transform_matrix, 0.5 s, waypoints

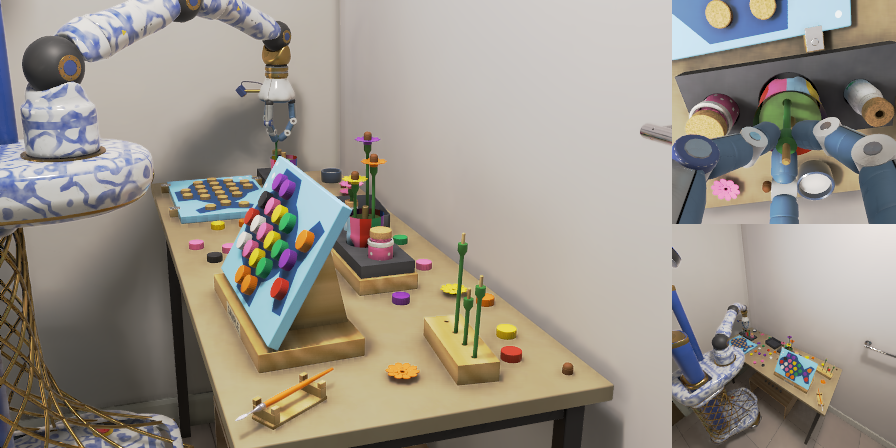R 567 363 137, -3 -1 -100, 65 76 -2, 8, tips 0 -11 147, 12 8 146, -9 5 147. Base. Camera 134 -1611 535, 27 91 -30, 96 -29 -1
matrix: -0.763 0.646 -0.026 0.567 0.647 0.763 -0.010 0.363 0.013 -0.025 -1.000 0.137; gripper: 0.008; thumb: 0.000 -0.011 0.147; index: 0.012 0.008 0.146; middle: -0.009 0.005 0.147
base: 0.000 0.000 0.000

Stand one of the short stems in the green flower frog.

gripper: 0.015; thumb: 0.000 -0.014 0.147; index: 0.016 0.010 0.147; middle: -0.012 0.008 0.147
